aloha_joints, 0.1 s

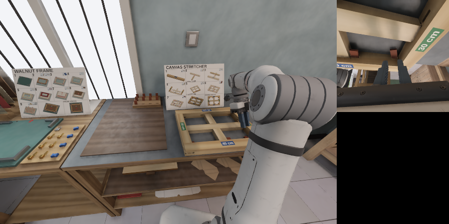R joints 8 21 89 -22 97 -40, 488 -139 72, -46 -31 -83, 57 -82 -1, 20. Torso joints 255. Base. Camera 9 166 461, 79 14 -60, 18 -98 0
[0.132, 0.358, 1.556, -0.380, 1.688, -0.691, 0.18, 0.255, 0.000, 0.000, 0.000]

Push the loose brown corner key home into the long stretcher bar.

[0.178, 0.340, 1.548, -0.286, 1.708, -0.570, 0.54, 0.255, 0.000, 0.000, 0.000]
